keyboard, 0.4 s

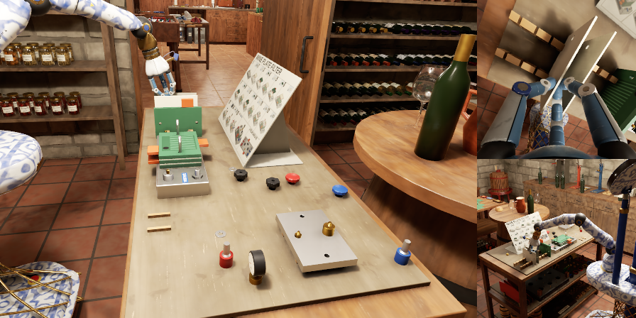R -256 363 1240, 28 95 11, 22 5 -97, 0, tips 0 -9 145, 5 4 145, -5 4 145. Base. Camera 479, 2 45 89, 100 -4 0

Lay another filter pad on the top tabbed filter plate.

> a3 r20 z45
